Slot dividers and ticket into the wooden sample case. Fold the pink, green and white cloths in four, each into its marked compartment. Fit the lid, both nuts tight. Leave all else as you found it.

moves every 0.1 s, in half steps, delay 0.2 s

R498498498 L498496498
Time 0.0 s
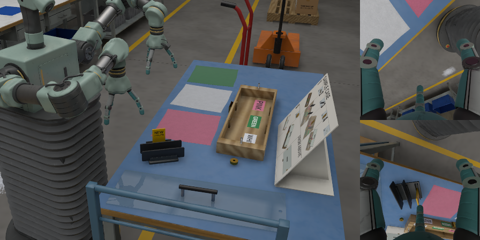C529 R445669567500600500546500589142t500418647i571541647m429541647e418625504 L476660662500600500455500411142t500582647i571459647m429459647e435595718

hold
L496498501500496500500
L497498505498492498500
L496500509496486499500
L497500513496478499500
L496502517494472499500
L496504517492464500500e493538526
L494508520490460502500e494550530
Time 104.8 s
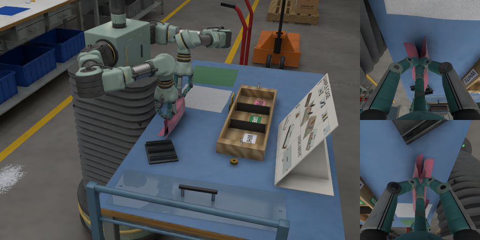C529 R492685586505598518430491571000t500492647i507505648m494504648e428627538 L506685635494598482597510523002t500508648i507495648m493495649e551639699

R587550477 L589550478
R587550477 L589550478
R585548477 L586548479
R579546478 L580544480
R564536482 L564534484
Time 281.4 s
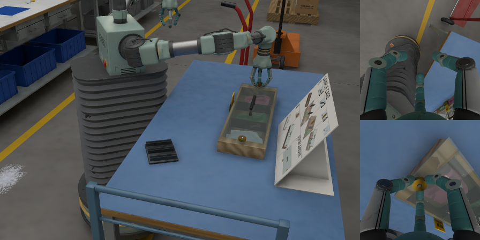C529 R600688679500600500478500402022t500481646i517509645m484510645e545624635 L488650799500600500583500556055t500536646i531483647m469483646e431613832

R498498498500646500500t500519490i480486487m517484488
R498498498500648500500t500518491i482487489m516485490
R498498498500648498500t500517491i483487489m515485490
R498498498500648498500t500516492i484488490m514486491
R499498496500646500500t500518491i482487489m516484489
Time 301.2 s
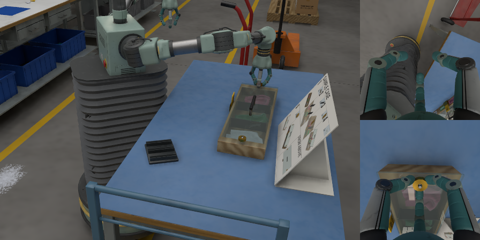C529 R600689679500600500569500428023t500480646i517510645m483508646e544623636 L488650799500600500583500556055t500536646i531483647m469483646e431613832

R498496498500636498500t500518491i477487486m524488485
R498496498500646498500t500520490i475486484m526487483
R498496498500648498500t500519490i476486484
R500496498502648498500t500517492i479487487m523489486
R500496498502646498500t500513494i483489490m519492490
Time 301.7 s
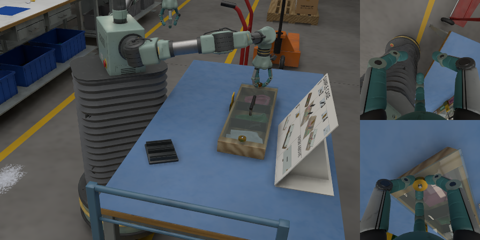C529 R600689679500600499495499400022t500481645i516510645m483508646e545624636 L488650799500600500583500556055t500536646i531483647m469483646e431613832

R500496498500646498500
R499498496500646500500t500515493i480488488m522490488
R499498496500636500500t500517491i477487485m524488485
R497498497500614500500t500512495i483491491m517491491
R497496497500592498500t500514493i480490489m519489489
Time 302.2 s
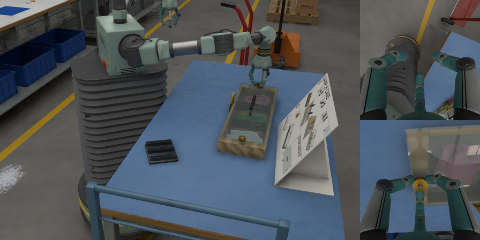C529 R600689680500600500412500453023t500481646i517509646m484510646e545625635 L488650799500600500583500556055t500536646i531483647m469483646e431613832

R497496497500580498500t500516492i477488487m522488487
R497498497500576500500t500512495i482491491m517490491
R497498497500576500500t500513494i481491490m518489490
R497498497500574500500t500515493i478491488m519487488e501514506
R497498497500574500500t500517492i476491487m520486487
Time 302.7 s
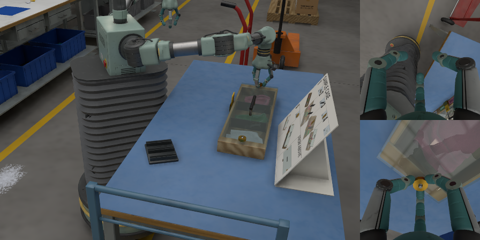C529 R600689680500600500401500517023t500480646i518508646m484510646e545626635 L488650799500600500583500556055t500536646i531483647m469483646e431613832

R497498497500574500500t500517491i474491486m520484486
R498496498500576500500t500515493i476495488m518484488
R498496498500576498500t500514493i477497489m516483489
R498496498500576498500i476499489m515481489
R498496498500574500500i475500489m514480489
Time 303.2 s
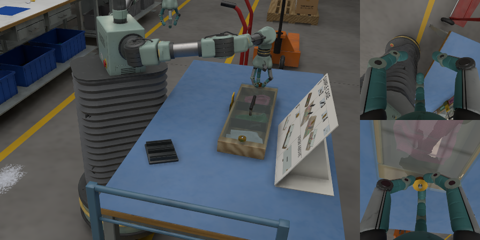C529 R600689679500600500420500560022t500482645i519505645m486513646e545627635 L488650799500600500583500556055t500536646i531483647m469483646e431613832

R498498498500574500500m514479489
R498498498500566500500i474502488m513478488
R498498500500552500500m512476488
R498496500500538500500t501513494i473505489m511475488
R498496500500530500500
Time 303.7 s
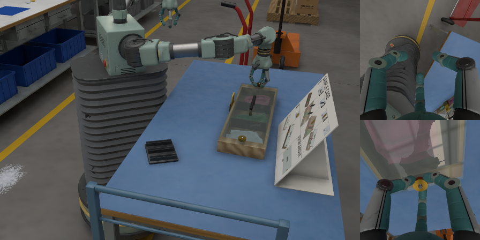C529 R600689679500600500460500592022t500482645i519504645m487515645e545629634 L488650799500600500583500556055t500536646i531483647m469483646e431613832

R498498498500492500500t501513494i473506489m510473488
hold
hold
hold
hold
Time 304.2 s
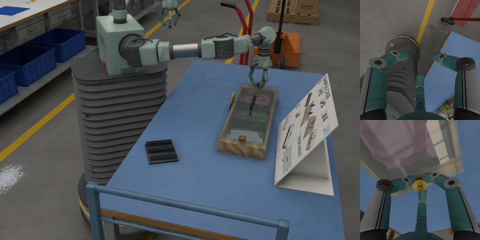C529 R600689679500600500469500595022t500481646i518504645m486514646e545629634 L488650799500600500583500556055t500536646i531483647m469483646e431613832

Rt501508497i486500495m510488494
Rt500501500i499500500m501498500
Rt500499500i501501500m499500500
Rt500497500i502502500m497500500
Rt500496500i502503500m496501500
